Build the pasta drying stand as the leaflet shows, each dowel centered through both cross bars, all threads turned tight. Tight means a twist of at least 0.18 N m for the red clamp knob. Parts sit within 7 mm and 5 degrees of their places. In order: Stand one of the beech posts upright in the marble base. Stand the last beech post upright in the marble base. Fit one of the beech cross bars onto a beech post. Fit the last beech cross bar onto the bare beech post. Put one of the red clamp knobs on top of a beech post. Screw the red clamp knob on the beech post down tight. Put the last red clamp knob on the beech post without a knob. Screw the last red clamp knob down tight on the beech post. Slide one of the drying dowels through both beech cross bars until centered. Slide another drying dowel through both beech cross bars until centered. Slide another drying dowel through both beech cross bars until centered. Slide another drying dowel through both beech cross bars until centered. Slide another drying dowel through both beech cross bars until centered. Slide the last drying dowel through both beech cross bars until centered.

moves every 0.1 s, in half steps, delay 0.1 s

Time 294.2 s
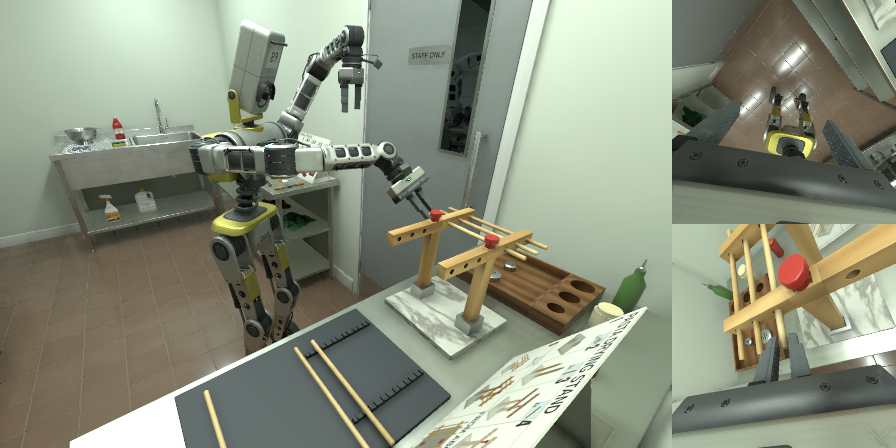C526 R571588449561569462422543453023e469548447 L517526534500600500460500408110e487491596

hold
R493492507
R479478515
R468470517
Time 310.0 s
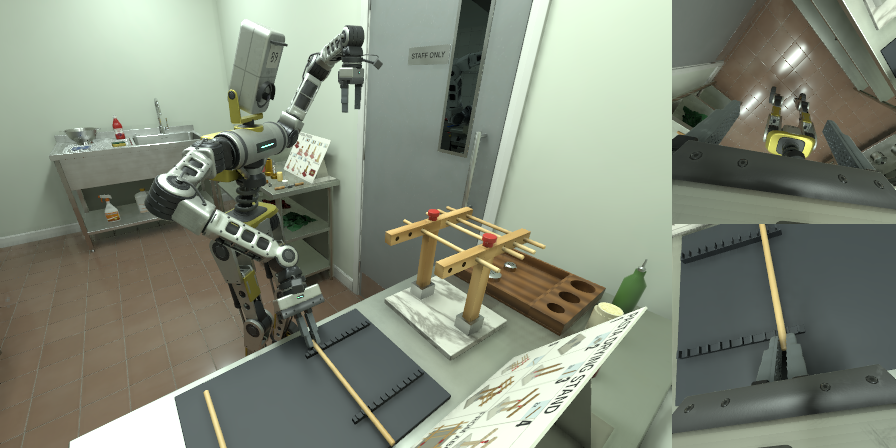C526 R491642384536576447417500444009e412559410 L517526533500600500460500408110e487491596

R501440520503500502500
R503442540507500504500
R506448568512502508500e503472502
R511452593516502508500
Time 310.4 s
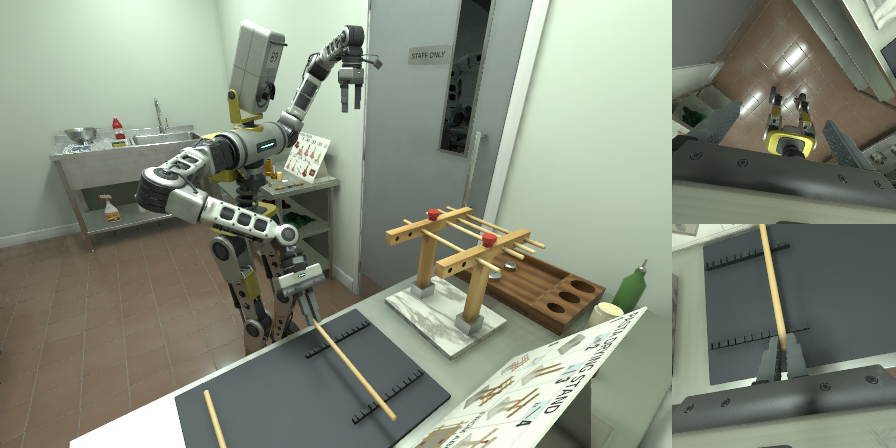C526 R491629390535579450417501444009e408555410 L517526533500600500460500408110e487491596

R516452608516502508500
R517452613513502509500
R520452613510502507500
R523450612509502504500
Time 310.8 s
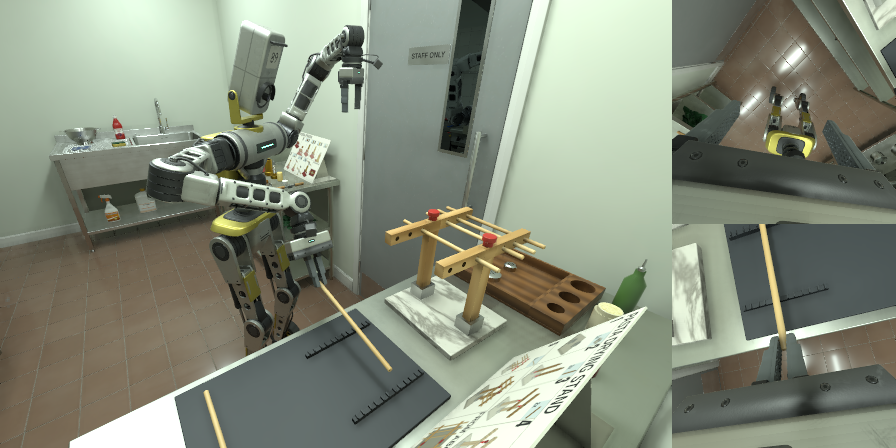C526 R494620411529586458416502445009e414550411 L517526533500600500460500408110e487492596

R523448612509502504500e566464519
R523448612
R522450610503500502500
R522450610502500501500
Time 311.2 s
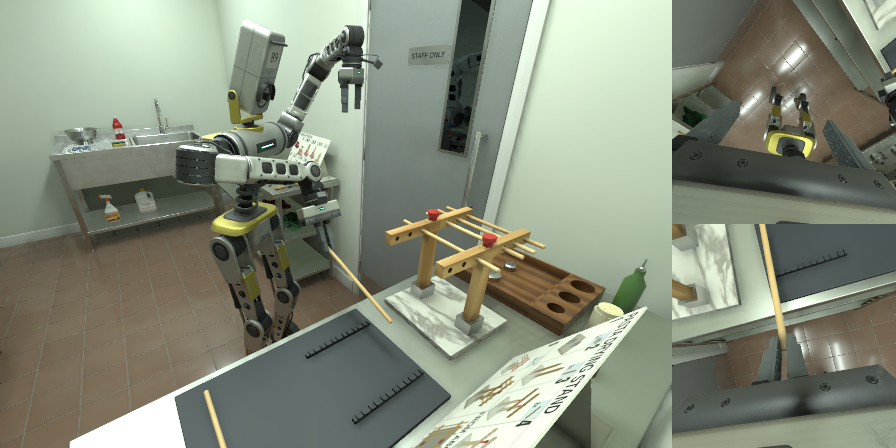C526 R499609436527589462416503446009e428543415 L517526533500600500460500408110e487491596

R524448611498500499500
R524450611496502500500
R522450610492502497500e584458576
R523450605488500492500e576456585
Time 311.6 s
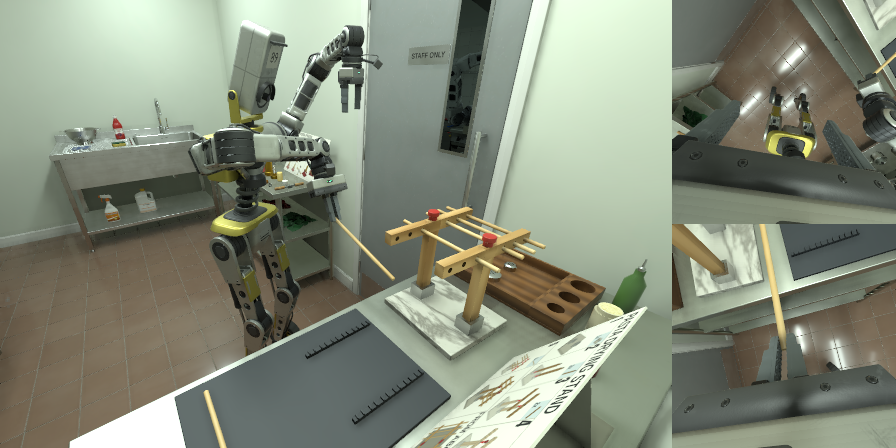C526 R504596464526588460415501447009e447536426 L517526533500600500460500408110e487491596

R518454595485500490500
R513462580482502491500
R510474554482502491500e537464576
R511486531484500492500e519462560
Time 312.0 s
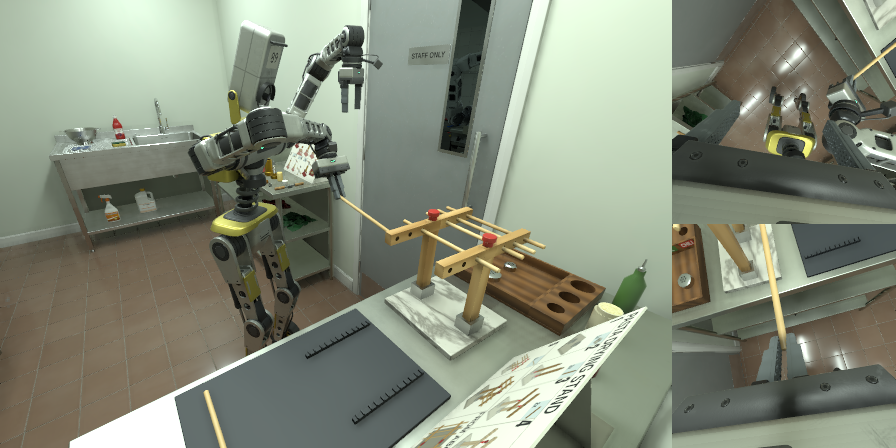C526 R508587482531582451415501448009e461527444 L517526534500600500460500408110e487492596

R512502508490500493500e508480531
R511514490
R507512490
R503504495
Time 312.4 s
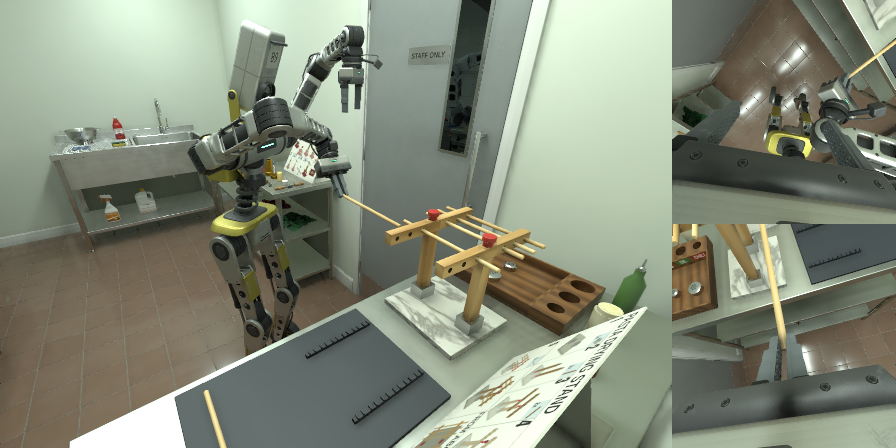C526 R510587484534576445414500448009e464523452 L517526533500600500460500408110e487491596

hold
hold
R504500491
R509502482
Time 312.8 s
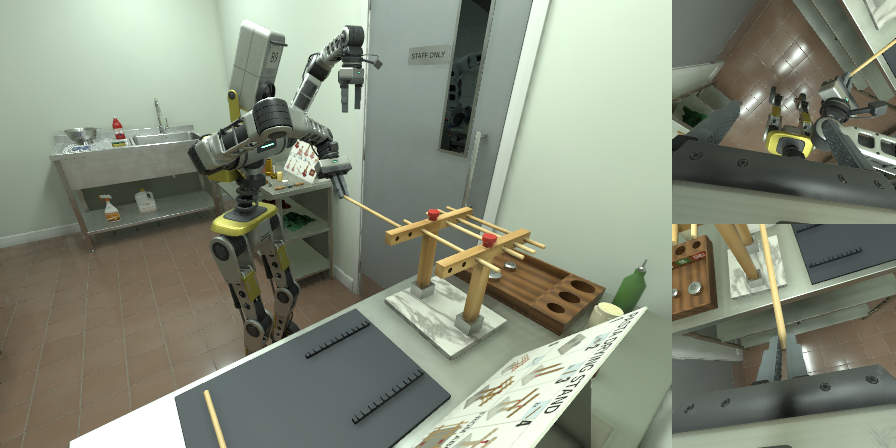C526 R511587484534576445415501448009e464523452 L517526534500600500460500408110e487491596

R510502480
R511500483
R510500485
R508500488
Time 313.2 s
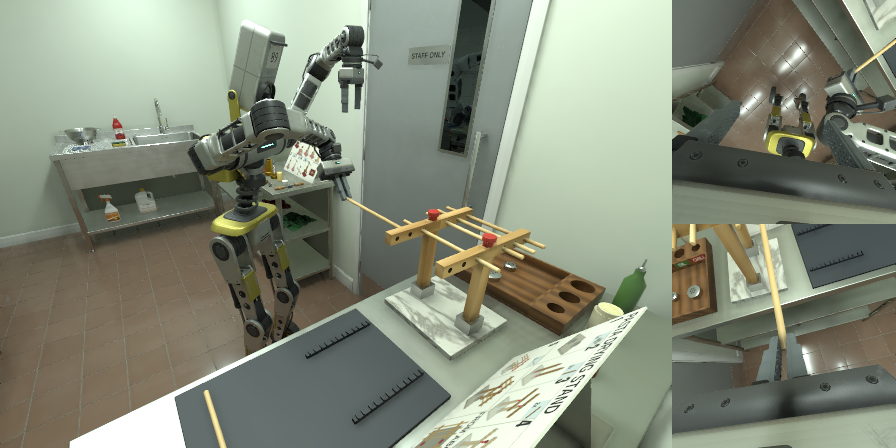C526 R513588480534576445414501448009e463523449 L517526533500600500460500408110e487491596

R504500493
hold
hold
R510500480
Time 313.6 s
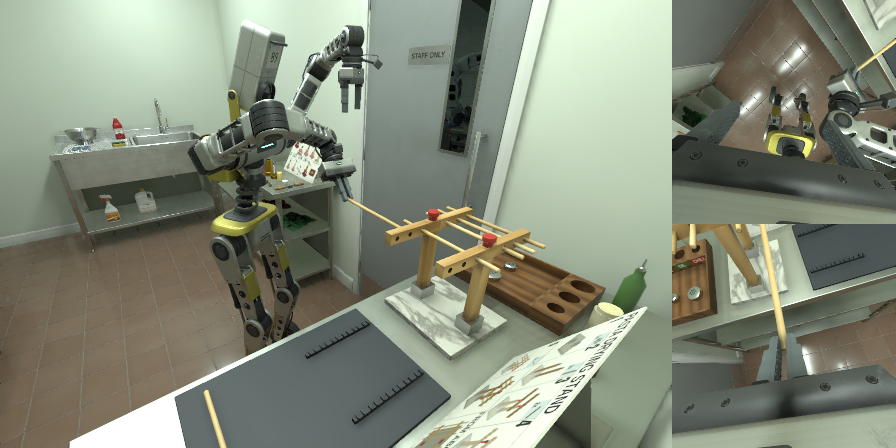C526 R514588479534576445415501448009e463524448 L517526533500600500460500408110e487491596

R522500462
R530500450
R533500445
R534500443
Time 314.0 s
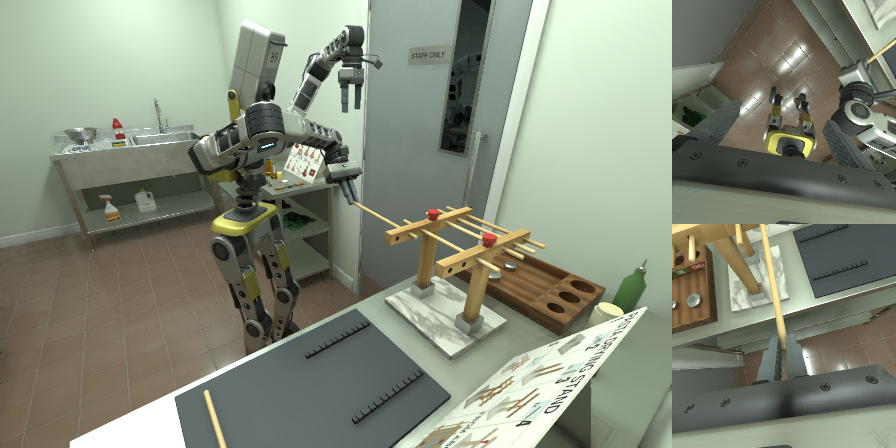C526 R519588470534576445414500448009e461525445 L517526533500600500460500408110e487491596

R534500443
R534500443
R534500443
R532498447
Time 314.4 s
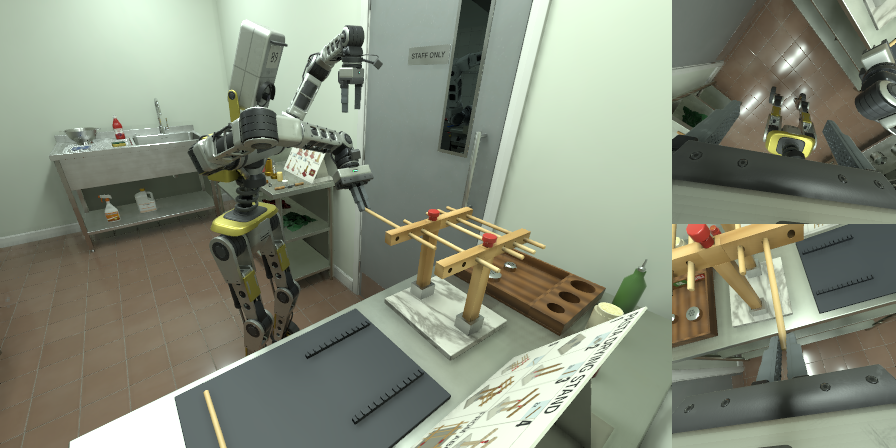C526 R526588457534576445414500448009e458527440 L517526533500600500460500408110e487491596

R530498453
R525500461
R518502469
R516500472
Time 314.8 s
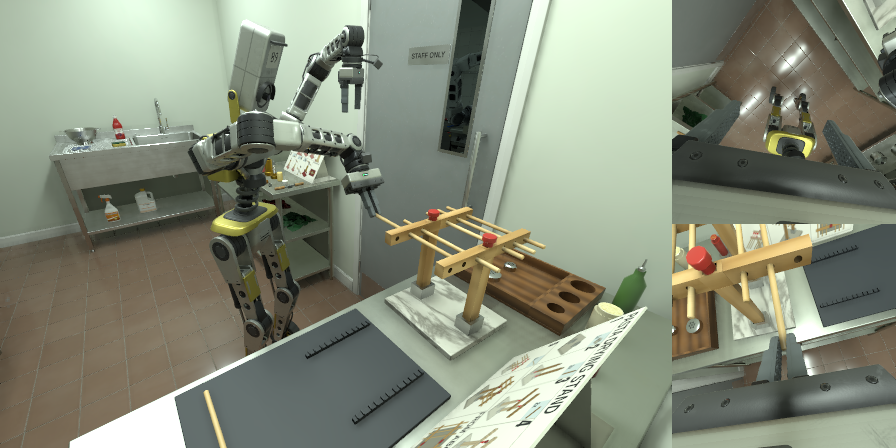C526 R532588448534576445415500448009e457529437 L517526533500600500460500408110e487491596

R517498473
R521498468
R521500464
R522500462
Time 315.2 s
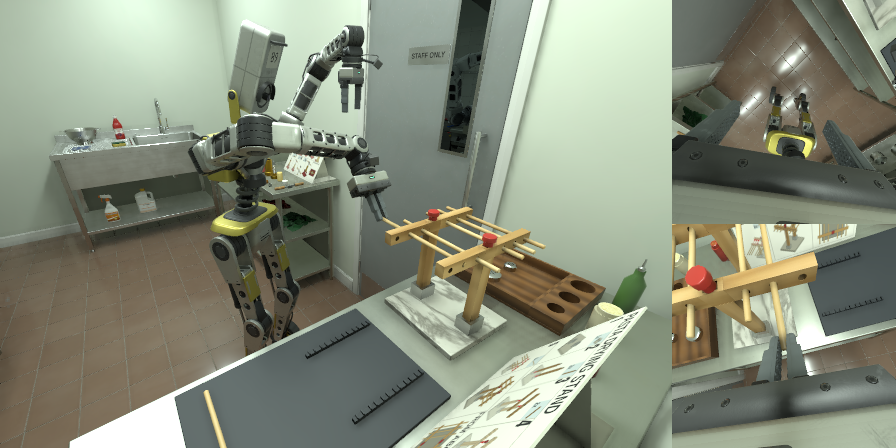C526 R536588441534576445414500448009e457530436 L517526534500600500460500408110e487491596

R522500462
R522500466
R518500471
R510500485
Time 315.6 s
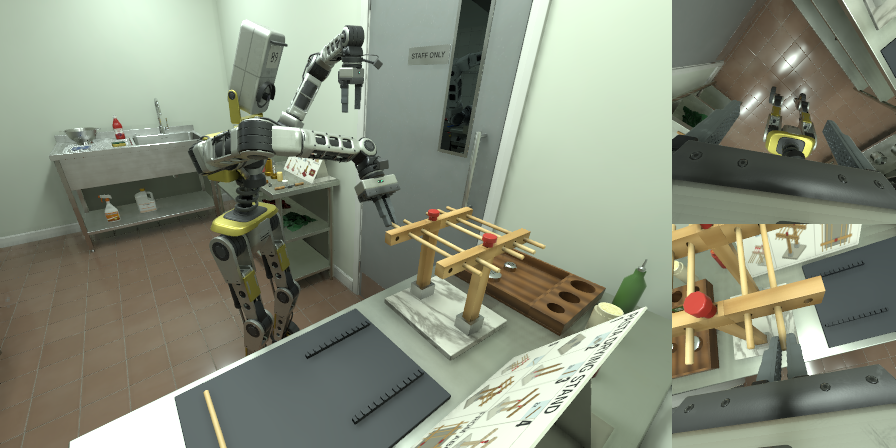C526 R541588433534576445415500448009e457533436 L517526533500600500460500408110e487491596

R503500495
hold
hold
R499500502499500502514
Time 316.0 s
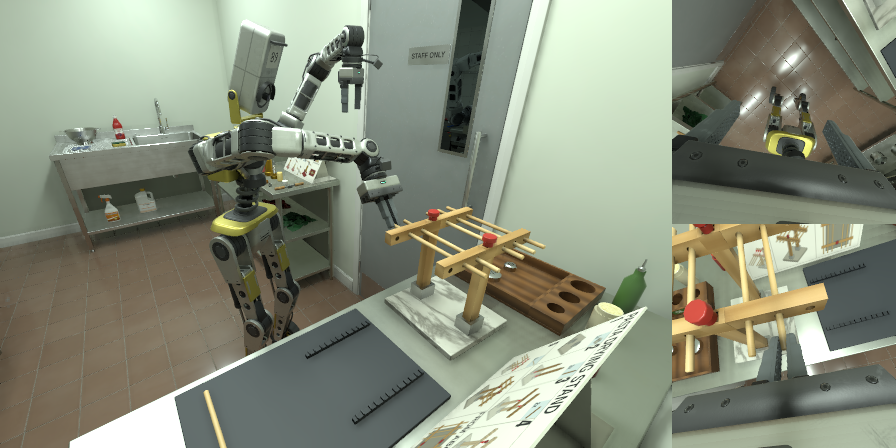C526 R542588431534576445415501448009e457533436 L517526533500600500460500408110e487491596

hold
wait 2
R499498502
R491484513
R484470525
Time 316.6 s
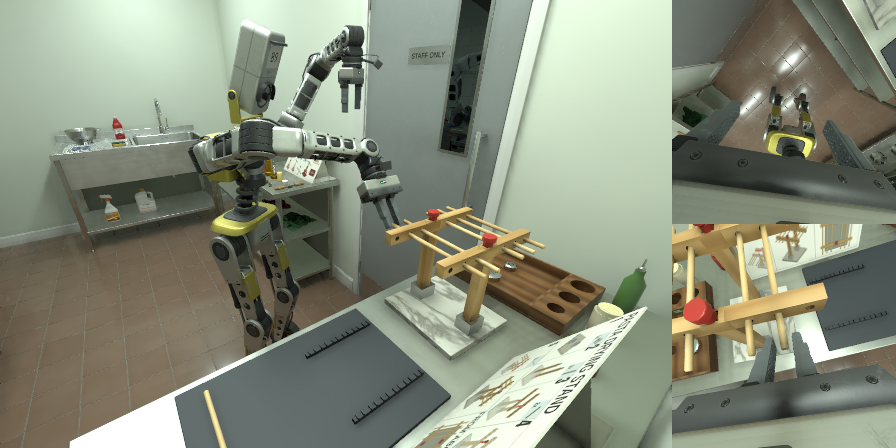C526 R542588431534576444415500448023e458533436 L517526533500600500460500408110e487491596

R479468525
R474478514499500497500
R464496493499500494500
R452514471497498493500
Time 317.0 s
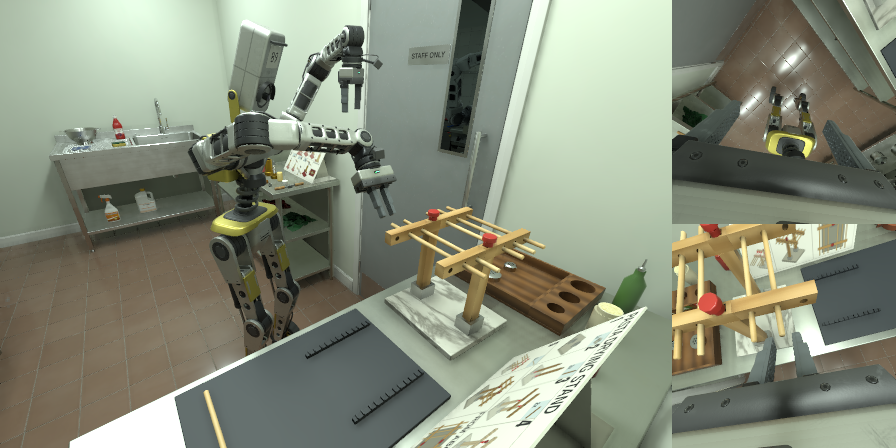C526 R537582436534575444415500448023e455529435 L517526534500600500460500408110e487491596

R434530451497496491500e430500446
R421540437496496488500e414512437
R417546432496496488500
R420550429497496491500
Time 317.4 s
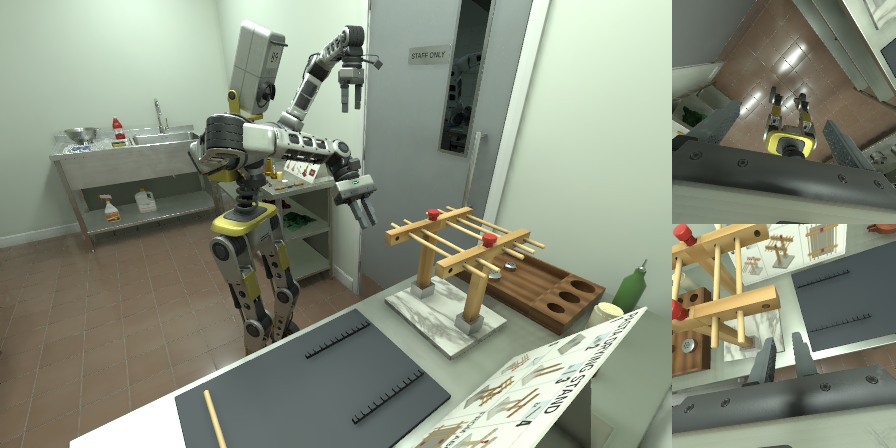C526 R524587427541571443416505446023e440530424 L517526534500600500460500408110e487491596

R421552430498496492500
R421552430497498493500e394560458
R421552430499498494500e389566469
R421552427499498497500e388564482
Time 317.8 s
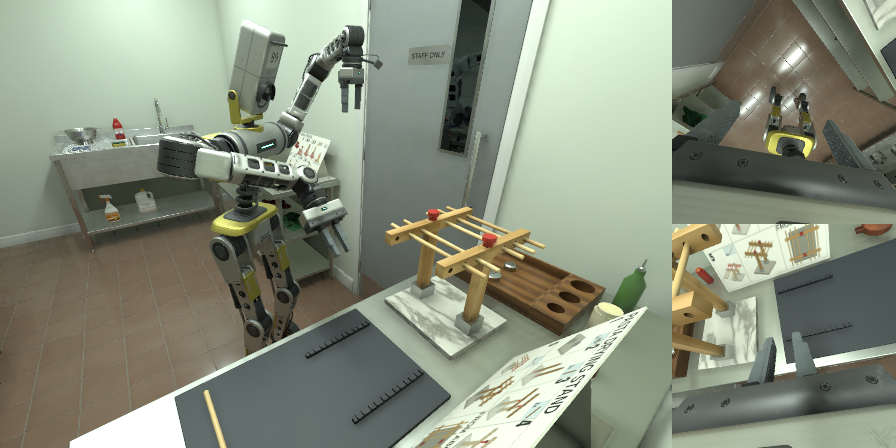C526 R506599411548567443418510443023e418540412 L517526534500600500460500408110e487491596

R421552427498498499500
R420550429
R417548430
R416546427501500503500
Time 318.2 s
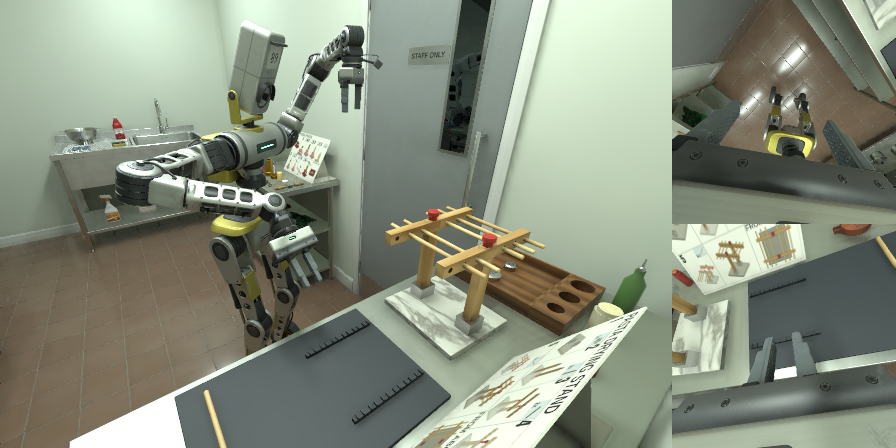C526 R488610395550566443419511442023e394553411 L517526533500600500460500408110e487492596

R415546426501500506500
R415544426501502506500
R415540426503502507500
R416538424503502509500
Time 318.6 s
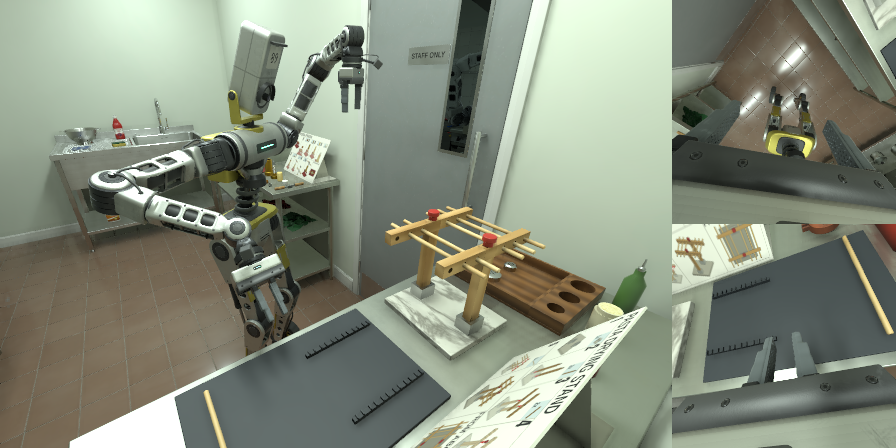C526 R469620379548567444419509442023e375559416 L517526533500600500460500408110e487492596

R416534420503502509500
R418532421504502512500
R427526425504502512500
R439520432504502512500
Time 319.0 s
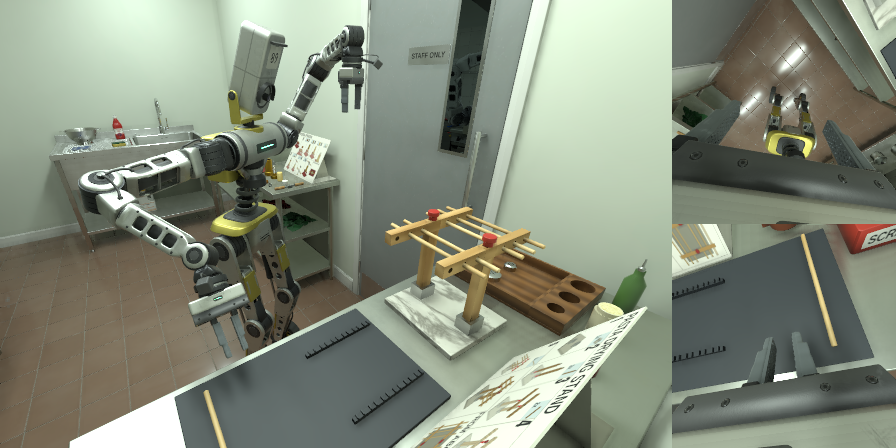C526 R451628362542572445418505443023e368560420 L517526533500600500460500408110e487492596

R454514449503500509500
R471508467501500506500
R485504483
hold
